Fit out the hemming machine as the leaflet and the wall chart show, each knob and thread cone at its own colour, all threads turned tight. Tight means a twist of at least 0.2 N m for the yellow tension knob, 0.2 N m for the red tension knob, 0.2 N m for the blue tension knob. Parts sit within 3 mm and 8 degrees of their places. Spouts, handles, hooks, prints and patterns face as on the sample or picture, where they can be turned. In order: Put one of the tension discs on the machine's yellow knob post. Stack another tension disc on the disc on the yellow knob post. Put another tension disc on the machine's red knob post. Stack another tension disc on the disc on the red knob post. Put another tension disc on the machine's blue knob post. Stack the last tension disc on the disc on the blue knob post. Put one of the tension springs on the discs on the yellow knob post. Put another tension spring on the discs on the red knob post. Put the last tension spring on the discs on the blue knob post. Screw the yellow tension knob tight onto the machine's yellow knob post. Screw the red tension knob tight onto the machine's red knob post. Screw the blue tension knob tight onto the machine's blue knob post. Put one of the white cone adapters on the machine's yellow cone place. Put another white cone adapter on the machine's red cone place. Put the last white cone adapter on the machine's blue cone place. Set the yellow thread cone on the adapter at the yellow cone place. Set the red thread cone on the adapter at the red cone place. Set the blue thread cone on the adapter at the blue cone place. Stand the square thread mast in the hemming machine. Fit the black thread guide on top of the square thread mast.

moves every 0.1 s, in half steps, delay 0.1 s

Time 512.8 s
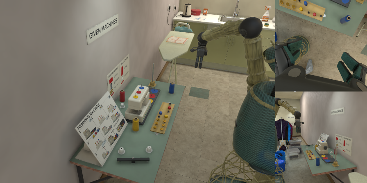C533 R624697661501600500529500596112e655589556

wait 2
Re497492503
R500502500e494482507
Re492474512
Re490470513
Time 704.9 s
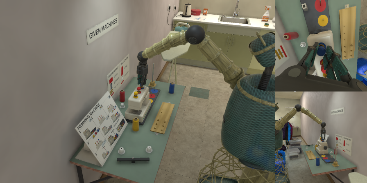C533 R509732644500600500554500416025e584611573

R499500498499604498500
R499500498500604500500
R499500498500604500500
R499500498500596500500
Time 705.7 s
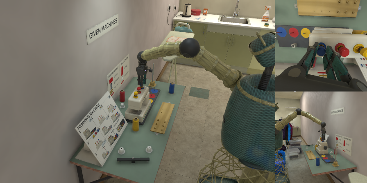C533 R509732644500600501445500417025e576621558

R499500498500500500512
hold
hold
hold
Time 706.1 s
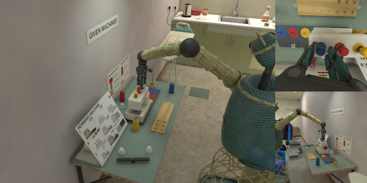C533 R508732644500600501445501417038e576621558

R503500501500476500500
R502500499500434500500
R501500502500406500500
R501498502500396500500
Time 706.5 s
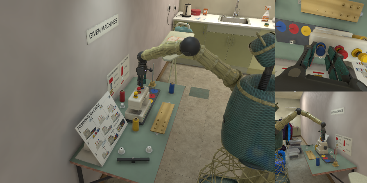C533 R509732644500600500474500404038e579617564

R500498500500396500500
R499498498500398500500
R502500499500398500500
R502500499500396500500
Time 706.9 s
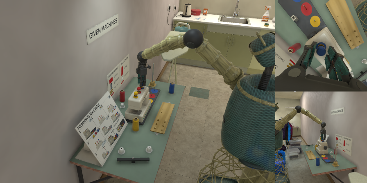C533 R509733644500600500540500409038e583611573

R500500500500396500500
R500498500500396500500
R500498500500398500500
R500498500500398500500
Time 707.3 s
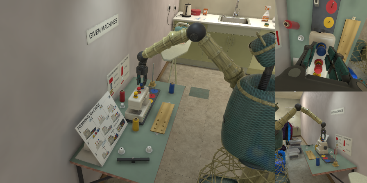C533 R509733644500600500596500473038e591605590

R500500500501396502500
R501500497500396500500
R501498497500398500500
R500498500500398500500
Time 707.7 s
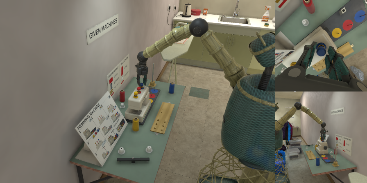C533 R509733644500600500587500549038e598603605

R500500500500396500500
R500500500500398500500
R500500500500398500500e530514576
R502500499500398500500
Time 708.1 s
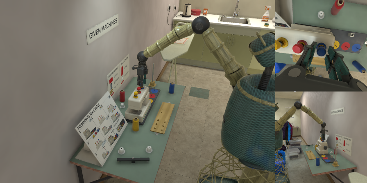C533 R509733644500600500528500596038e604605621

R502500499501396502500
R499500498500396500500
R499498498500398500500
R499500498500398500500
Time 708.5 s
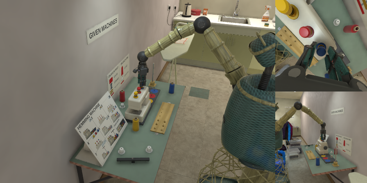C533 R508733644500600500452500588038e610610636

R502500499500398500500
R500500500500396500500e523538564
R499500498500396500500
R500500500500396500500
